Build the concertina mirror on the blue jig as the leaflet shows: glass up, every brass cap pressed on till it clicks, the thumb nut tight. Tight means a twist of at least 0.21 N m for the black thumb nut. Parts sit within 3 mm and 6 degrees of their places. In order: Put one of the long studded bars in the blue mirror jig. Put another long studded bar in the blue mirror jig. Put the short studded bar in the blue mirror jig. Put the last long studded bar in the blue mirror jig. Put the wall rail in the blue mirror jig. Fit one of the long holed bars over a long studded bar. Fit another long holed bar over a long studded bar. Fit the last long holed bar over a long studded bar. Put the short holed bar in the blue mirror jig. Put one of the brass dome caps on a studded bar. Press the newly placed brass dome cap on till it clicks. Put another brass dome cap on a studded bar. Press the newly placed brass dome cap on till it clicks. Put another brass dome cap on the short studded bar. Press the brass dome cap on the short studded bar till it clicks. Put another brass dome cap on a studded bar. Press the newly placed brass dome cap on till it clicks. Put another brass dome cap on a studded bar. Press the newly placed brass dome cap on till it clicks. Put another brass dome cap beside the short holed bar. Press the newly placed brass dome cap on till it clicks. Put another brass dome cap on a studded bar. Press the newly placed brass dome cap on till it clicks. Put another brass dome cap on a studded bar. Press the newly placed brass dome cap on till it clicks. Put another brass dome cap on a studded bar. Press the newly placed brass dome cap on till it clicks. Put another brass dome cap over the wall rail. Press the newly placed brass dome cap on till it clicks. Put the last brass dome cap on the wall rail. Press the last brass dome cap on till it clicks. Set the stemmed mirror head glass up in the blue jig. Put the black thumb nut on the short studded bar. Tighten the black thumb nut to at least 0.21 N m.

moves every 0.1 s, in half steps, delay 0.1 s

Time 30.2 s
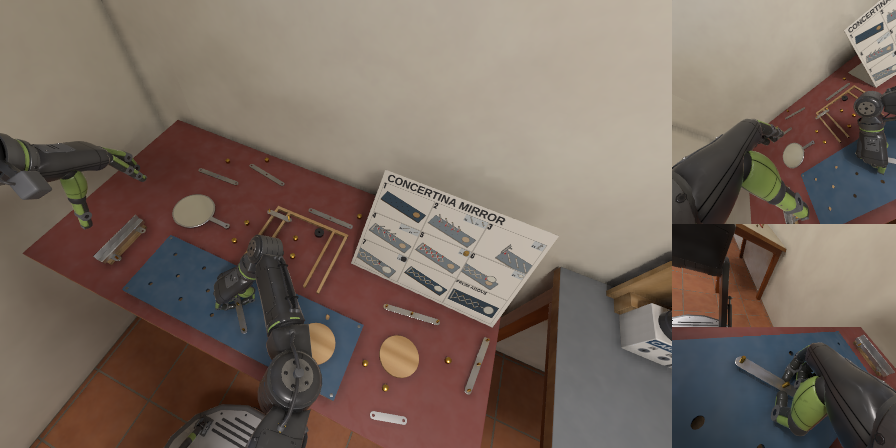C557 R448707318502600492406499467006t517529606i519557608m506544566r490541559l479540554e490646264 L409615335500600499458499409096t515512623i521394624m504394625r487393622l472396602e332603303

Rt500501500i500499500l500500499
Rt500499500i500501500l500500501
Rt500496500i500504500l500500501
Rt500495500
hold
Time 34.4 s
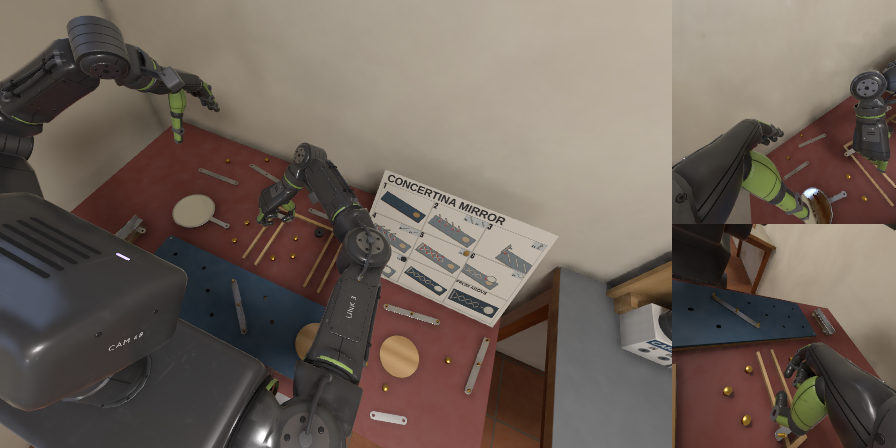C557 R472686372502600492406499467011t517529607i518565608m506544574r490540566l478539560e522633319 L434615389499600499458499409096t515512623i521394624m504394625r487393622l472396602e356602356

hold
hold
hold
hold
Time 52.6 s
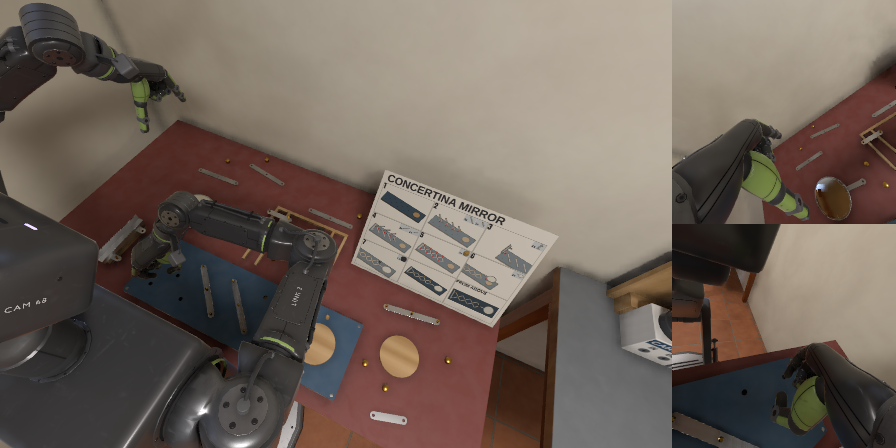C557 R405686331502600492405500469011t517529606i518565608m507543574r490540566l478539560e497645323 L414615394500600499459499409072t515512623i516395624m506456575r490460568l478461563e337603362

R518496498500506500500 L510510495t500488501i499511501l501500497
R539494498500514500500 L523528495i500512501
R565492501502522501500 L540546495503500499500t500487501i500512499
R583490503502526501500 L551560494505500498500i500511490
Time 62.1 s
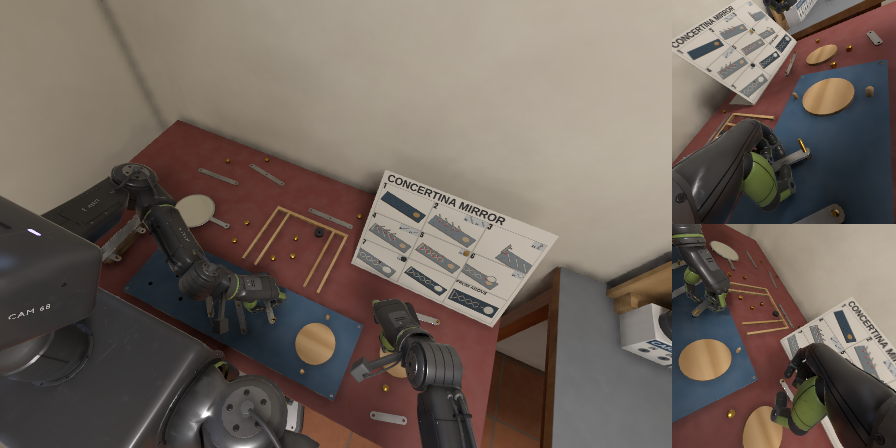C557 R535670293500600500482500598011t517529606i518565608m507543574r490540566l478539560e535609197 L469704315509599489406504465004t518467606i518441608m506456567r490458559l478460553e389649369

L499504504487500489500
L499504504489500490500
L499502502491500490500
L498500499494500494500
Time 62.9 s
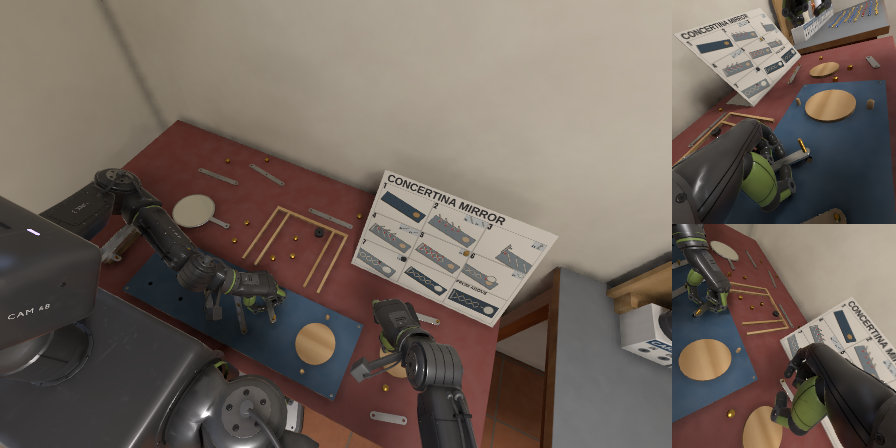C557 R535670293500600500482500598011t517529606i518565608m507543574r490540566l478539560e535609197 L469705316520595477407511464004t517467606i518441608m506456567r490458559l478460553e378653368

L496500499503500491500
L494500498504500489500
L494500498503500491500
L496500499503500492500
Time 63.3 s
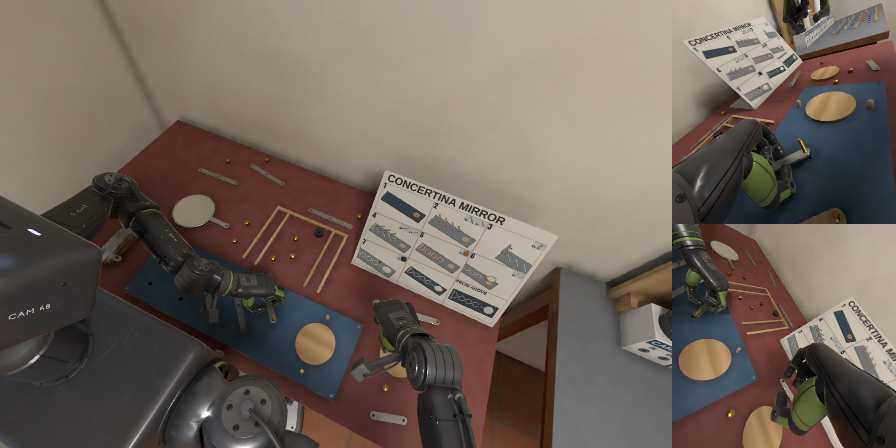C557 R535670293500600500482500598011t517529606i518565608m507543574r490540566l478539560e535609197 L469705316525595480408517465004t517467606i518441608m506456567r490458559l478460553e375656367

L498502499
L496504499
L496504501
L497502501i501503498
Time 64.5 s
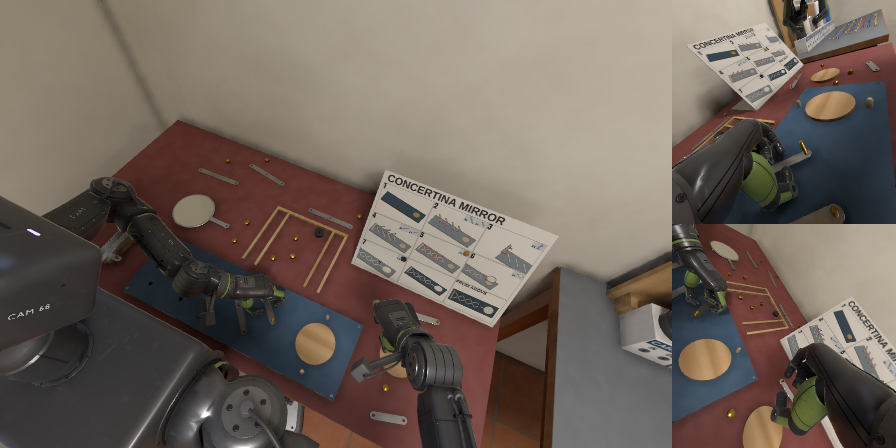C557 R535670293500600500482500598011t517529606i518565608m507543574r490540566l478539560e535609197 L469706315528594481409520465010t518471606i518436608m506456567r490458559l478460553e373658365

hold
hold
Lt499502500
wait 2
R511506510500506500500t500498500i500502500 L496478501e506484508
R529516520500510500500 L495454502e507470515
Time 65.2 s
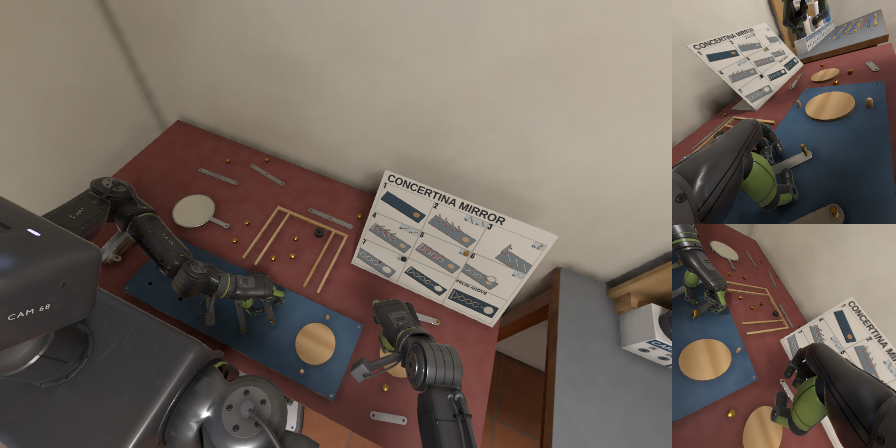C557 R535670293500600500482500598011t517529606i518565608m507543574r490540566l478539560e535609197 L469706315528594481409520465012t517473606i518437608m506456567r490458559l478460553e374658365

R543526529500516500500t500498500 L489432513502500501500t500498500i499498500m500500502r500500502l500500502e502454520
R553532535498520499500 L478426526503498503500m500501505e487438525
R562534542500524500500 L460438550504496506500t501497500i500499500m500500506e456428523
R565536545500526500500 L444460570504496508500m500500505r500500502l500500502e423428514
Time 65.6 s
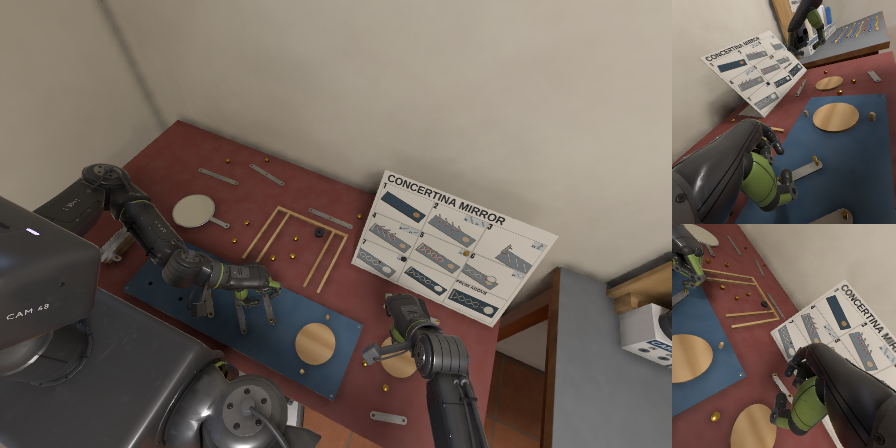C557 R544676299500600500493500600014t517527606i518567608m507543574r490540566l478539560e541611203 L467694318527594482409520465012t517473606i517435608m506456569r490458560l478460555e373648370

R564540543501526498500 L436480582504496506500e404432501
R562544540501526498500 L433492585504494506500m500500502r500500502
R555554536501526498500 L433496585504494508500r500500502l500500502
R547564531500526500500 L435496584506496508500
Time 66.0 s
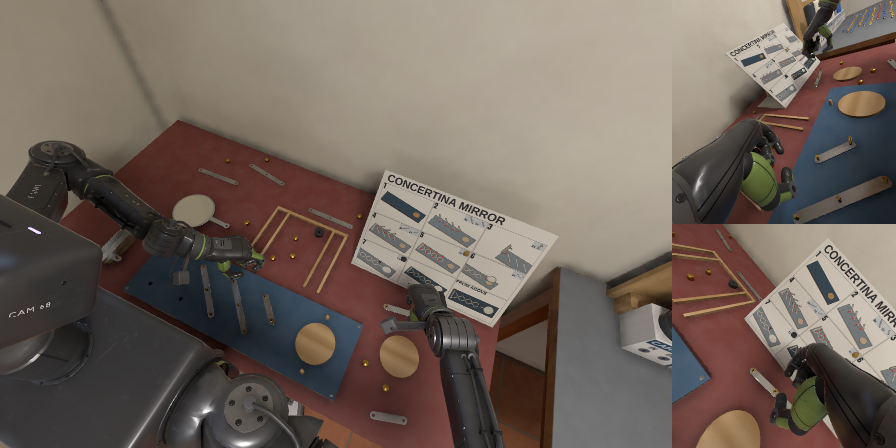C557 R558685309499600500512500599014t517527606i518567608m507543574r490540566l478539560e548616213 L454689335523596486409517462010t518471606i518435608m506456573r490458562l478460557e353634370

R530566519500522500500 L434498583506496508500r500500502
R516560510501516498500 L432498582504496508500
R506548502501510498500 L424492575504494508500r500501501l501501501e428454458
R501536498 L417488564506494508500r500501501e428460452
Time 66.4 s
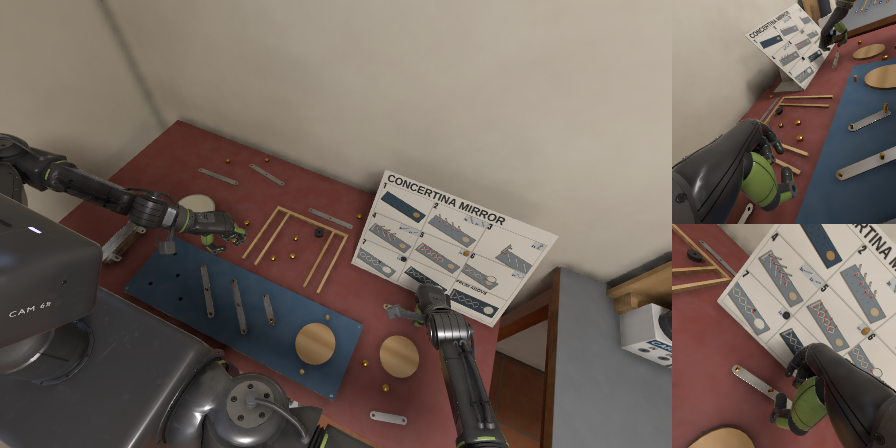C557 R565699314499600500527501596014t517527606i518567608m507543574r490540566l478539560e552621221 L439689353518598490410512459010t518471606i518435608m506456574r490458565l478460558e335624363

R496518499 L408482547506496508500
R496504499 L400476531504496508500
L396472519504494508500
L397468509503496510500
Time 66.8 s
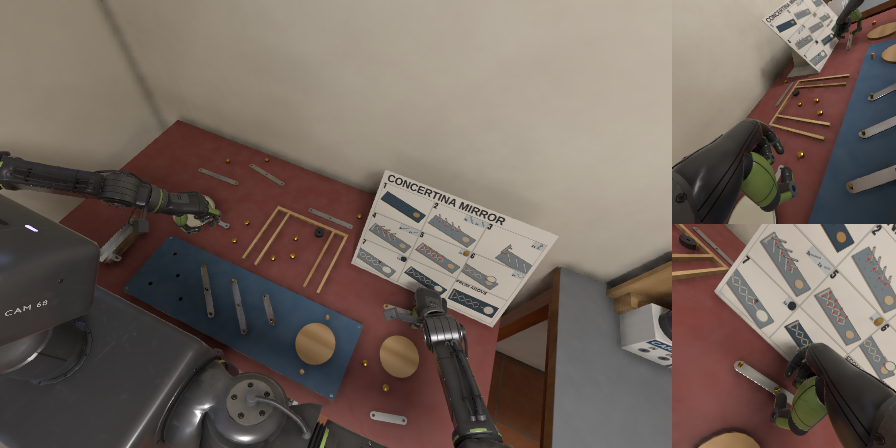C557 R565704314499600500529501596014t517527606i518567608m507543574r490540566l478539560e552622223 L420685364513599494411509456010t518471606i518435608m506456574r490459566l479461559e319618348

L397468505505496510500
L397468505505496510500e447536389
L398468503503496510500
L399470504503496510500
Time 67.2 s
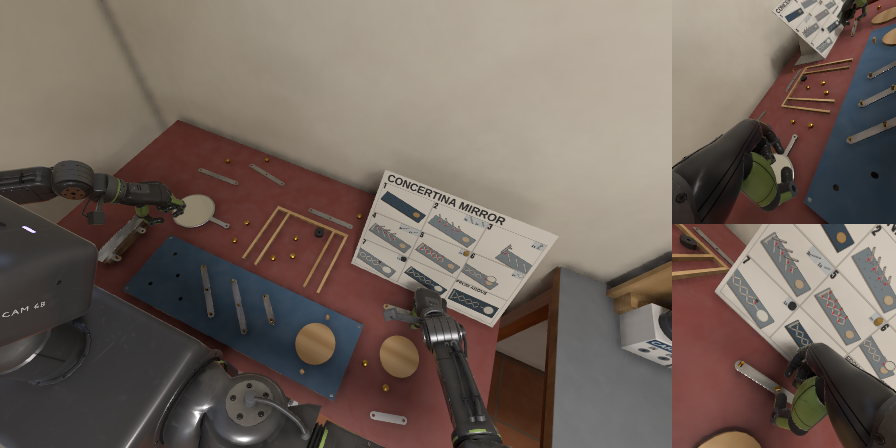C557 R565704314499600500529500596014t517527606i518567608m507543574r490540566l478539560e552623223 L398678366507600498412505452010t518471606i518435608m506456574r490459566l479461559e304623325

L410474505503496510500
L422478505502496507500
L439482505500498506500e496520456
L454486503
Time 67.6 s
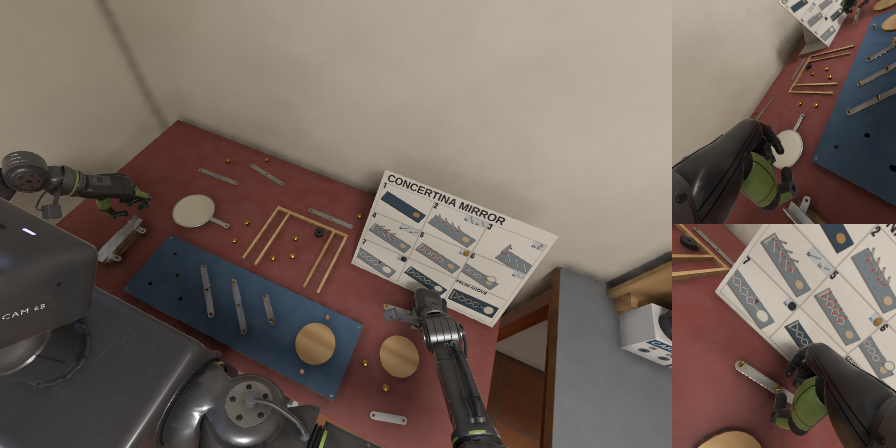C557 R565704314499600500529500596014t517527606i518567608m507543574r490540566l478539560e552623223 L378673367503600500414503450010t518471606i518435608m506456574r490459566l479461559e300629306

L476492502501500504500
hold
L499498502
L499498502500500500500
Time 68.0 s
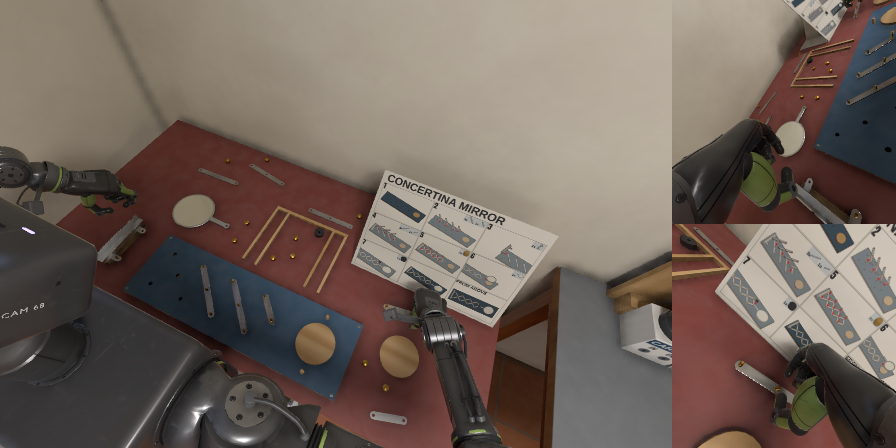C557 R565704314499600500529500596014t517527606i518567608m507543574r490540566l478539560e552622223 L372671367500600500414501450010t518471606i518435608m506456574r490459566l479461559e300631302

hold
R500498500
hold
L500500500
L502500501
hold
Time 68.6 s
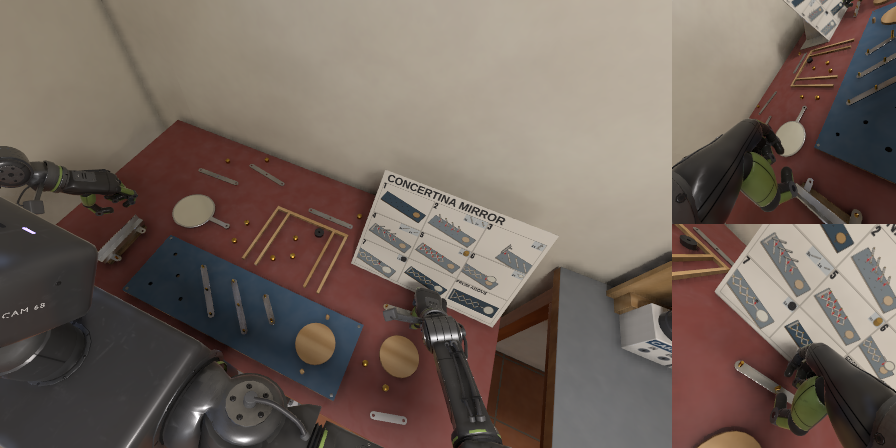C557 R565704314499600500529500596014t517527606i518567608m507543574r490540566l478539560e552622223 L372671367500600500414501449010t518471606i518435608m506456574r490459566l479461559e300631302

hold
hold
R500506500
R503520499501500498500
R503528499
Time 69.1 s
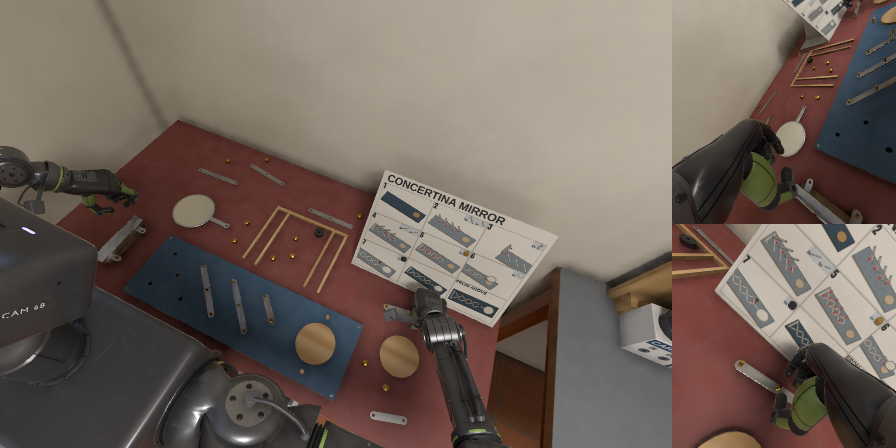C557 R565705314500600500529500596014t517527606i518567608m507543574r490540566l478539560e553623223 L372671367500600500414501450010t518471606i518435608m506456574r490459566l479461559e300631302

R500528500
R500522500
R500518500
R500512500
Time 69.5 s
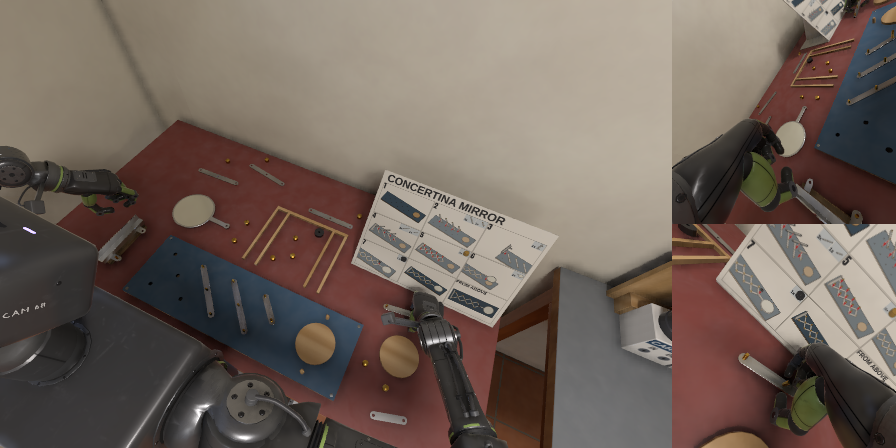C557 R566711314500600500529500596014t517527606i518567608m507543574r490540566l478539560e553625225 L373671367500600500414501450010t518471606i518435608m506456574r490459566l479461559e300631302

R498508499
Rt500505500i500496501
R498504499
R499502497i500496501
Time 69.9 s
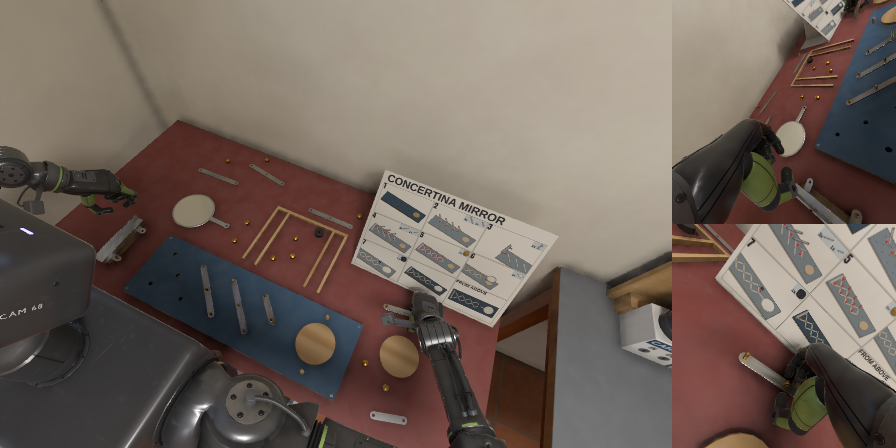C557 R566711314500600501529499596011t517528606i518565607m507543574r490540566l478539560e553625226 L372671367500600500414501450010t518471606i518435608m506456574r490459566l479461559e300631302

Ri500496500
Rt500497500i500496500
R499502497i500496500
Ri500496500
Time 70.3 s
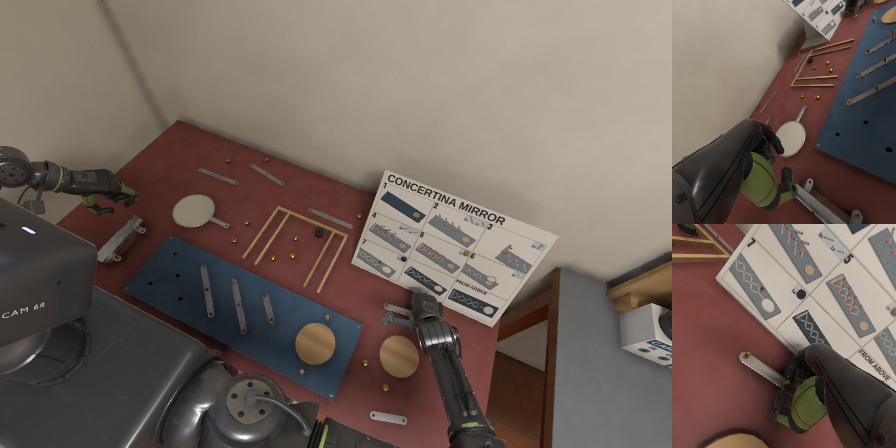C557 R566711314500600500529499596007t517530606i518561607m507543574r490540566l478539560e553625226 L372671367500600500414501449010t518471606i518435608m506456574r490459566l479461559e300631302

Ri500496500
Ri500496500
Ri500496501
Rt500501500i500500501
Rt500503499i500499499m500500498r500500498l501501498
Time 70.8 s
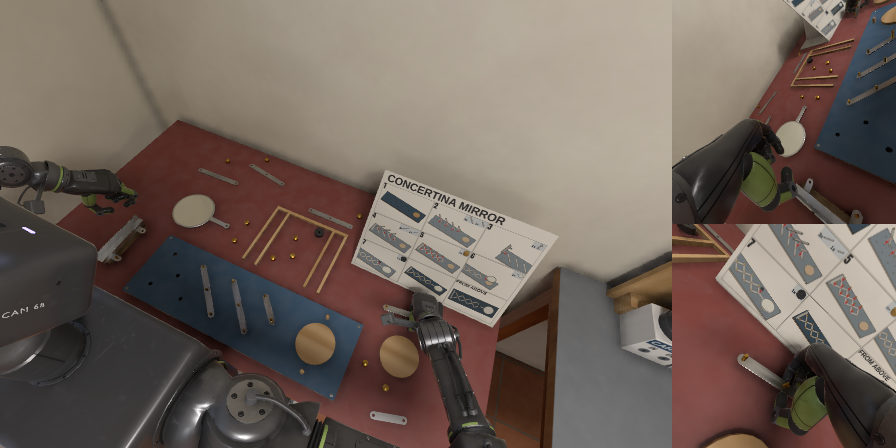C557 R566711314500600501529499596008t517527606i519557608m507543574r490540566l478539560e553625226 L372671367500600500414501450010t518471606i518435608m506456574r490459566l479461559e300631302

Rm500500497r500500497
Rt501504499i501497499m500500497l501501497
Rm500500497r500500497
Rt500502500m500500497r500500497l500500498
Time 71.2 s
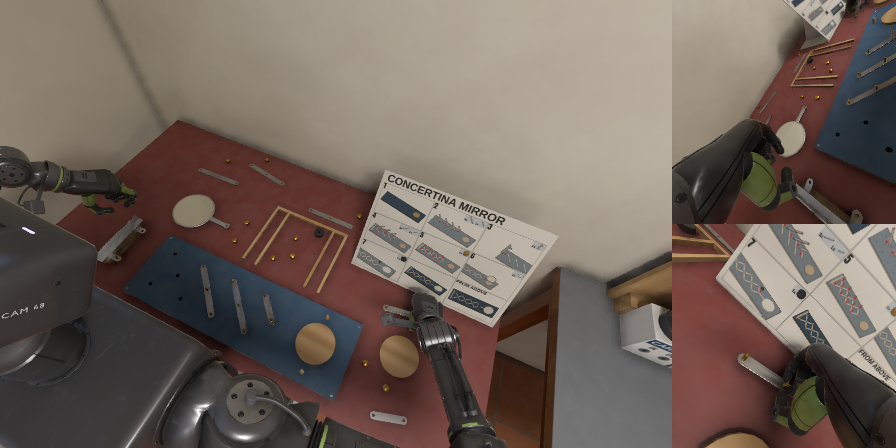C557 R566711314500600500529500596005t518530606i519557607m507544571r490540564l479540557e553625226 L372671367500600500414501450010t518471606i518435608m506456574r490459566l479461559e300631302

Ri500497499m500500497r500500497l500500498
R500496500m500500497l500500498
R498490499
R498476499r500501499l500501499
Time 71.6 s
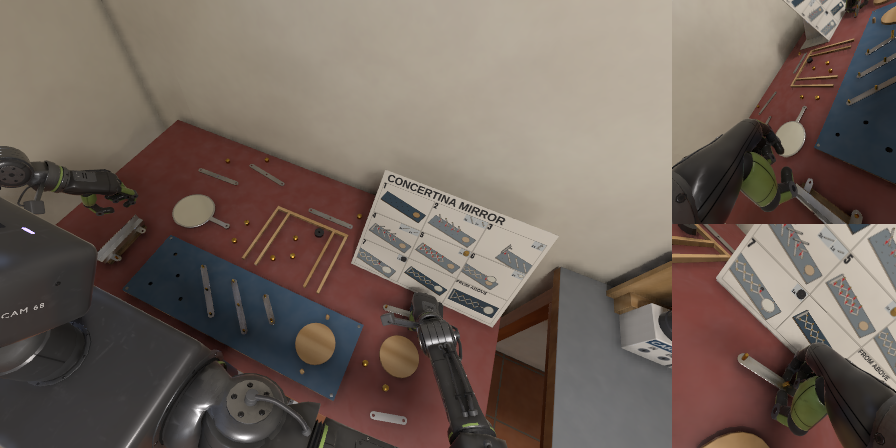C557 R566711314500600500529500596005t518531607i518558608m507544567r490540561l479540555e553625226 L372671367500600500414501450010t518471606i518435608m506456574r490459566l479461559e300631302

R499458502
R497438503500498500500
R489422502500492500500r500501499
R469420504500482500500
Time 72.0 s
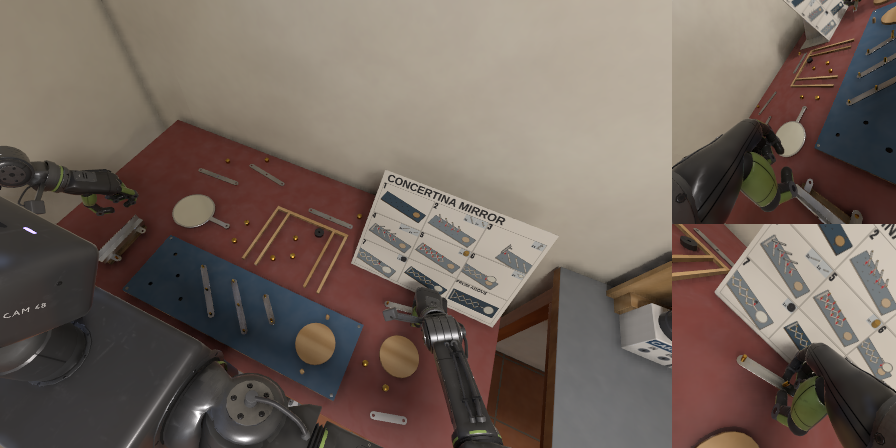C557 R565701314500600500528500596005t517531607i518558608m507544567r490541560l478541554e552622223 L373671367500600500414500450010t518471606i518435608m506456574r490459566l479461559e300631302

R442432510500472500500
R419454515500466500500
R406478516499464502500
R401492517499464502500
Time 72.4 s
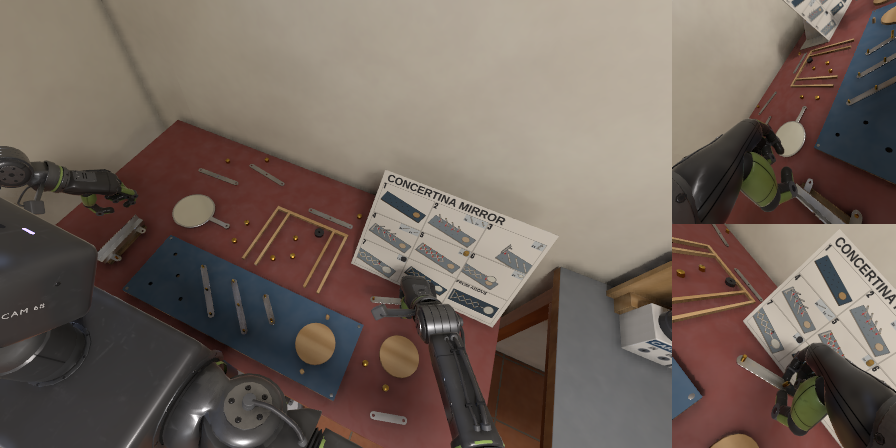C557 R552689316501600500507500600005t517531607i518558608m507544567r490541559l478541554e551619220 L372671367500600500414501450010t518471606i518435608m506456574r490459566l479461559e300631302

R401498517500462500500
R401498517500462500500
R401498517499464502500
R402498515499464502500
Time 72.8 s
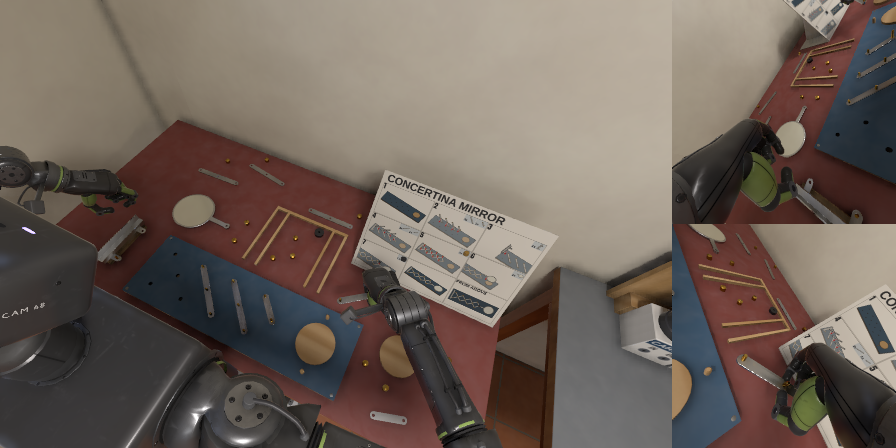C557 R530689320501600500479500598005t517531607i518558608m507544567r490541559l478541554e553622224 L372671367500600500414501450010t518471606i518435608m506456574r490459566l479461559e300631302

R402498515499464502500
R401498517502464501500
R401498517502464501500e510528565
R402498515499464502500e508524575
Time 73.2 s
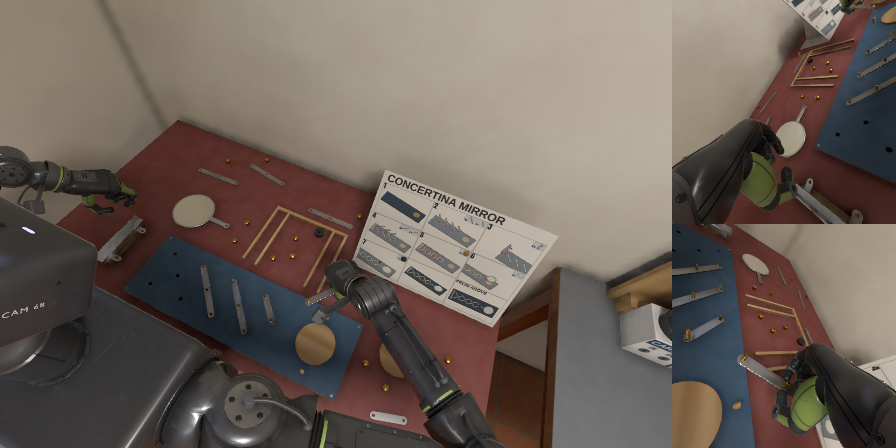C557 R509689323500600500454500589005t517531607i518558608m507544567r490541559l478541554e555628235 L372671367500600500414501450010t518471606i518435608m506456574r490459566l479461559e300631302

R402498515499462502500
R402498515500462500500
R402498515502464501500 L500498500
R404498516502464501500
